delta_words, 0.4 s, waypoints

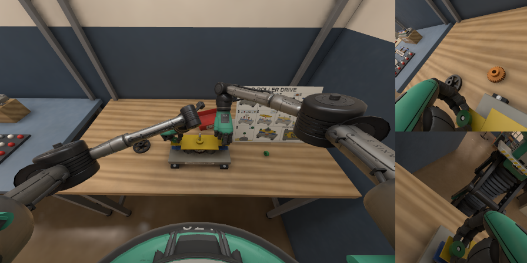R 124 478 374, 1 100 0, 0 0 -100, 19, tips 15 30 124, 24 64 125, 6 63 126, -10 43 56, -22 41 51. L -104 478 377, 0 100 0, 87 0 -50, 19, tips 14 -29 124, 24 -63 125, 6 -64 125, -10 -43 56, -22 -42 51. Base. Head 0 47. Camera 605, 0 75 66, 100 0 0

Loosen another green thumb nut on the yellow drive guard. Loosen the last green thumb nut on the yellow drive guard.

R right 1 up 1 away 1 tipaway 0 close 15t502529489i497484495m499485493r500500500l500500500 L right 1 ccw 9 close 15t504473489i498514495m500513495r500500500l501501501 B500500500 E500499
